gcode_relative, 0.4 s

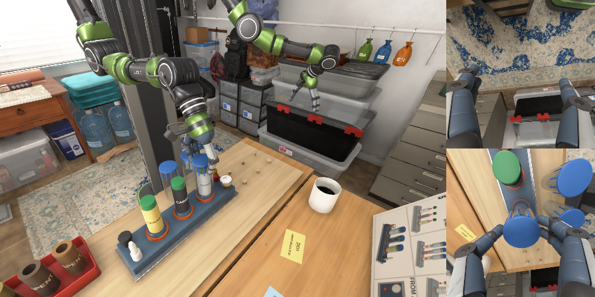R 621 -62 1022, 0 0 -100, -100 -9 0, 52, tips 0 -35 146, 12 34 147, -12 35 146. L 442 593 970, 0 0 -100, -100 0 0, 126, tips 0 75 145, 12 -74 147, -12 -74 147. Base. Camera 1014 -248 1383, -68 44 -59, 55 84 -1

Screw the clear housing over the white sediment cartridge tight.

T1 G91 G1 X0.0 Y-0.5 Z-0.1 A-0.1 B0.2 C-26.5 S32.1
T1 M100 (thumb) 0.0 29.7 -11.7
T1 M100 (index) 0.0 -22.4 -6.4
T1 M100 (middle) 0.0 -22.7 -6.4
